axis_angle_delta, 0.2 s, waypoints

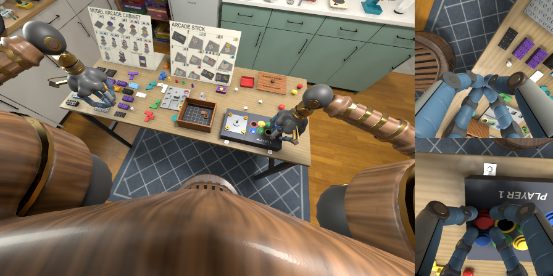R 437 -320 872, 0 0 -100, 77 64 0, 35, tips 0 -28 178, 27 0 179, 0 27 178, -27 0 178. L 454 519 988, 0 0 -100, 35 94 0, 5, tips 0 12 178, 13 0 177, 0 -12 178, -11 0 178. Base. Camera 84 16 1520, 41 4 -91, 11 -99 1

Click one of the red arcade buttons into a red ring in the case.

right gripper: 4.1; thumb: 0.0 -0.1 0.0; index: 0.3 0.0 0.0; middle: 0.0 0.3 0.0; ring: -0.3 0.0 0.0
left position: 0.0 0.0 0.0; gripper: 0.0; thumb: 0.0 -0.2 -0.1; index: -0.2 0.0 0.0; middle: 0.0 0.3 -0.1; ring: 0.3 0.0 -0.2
base: 0.0 0.0 0.0
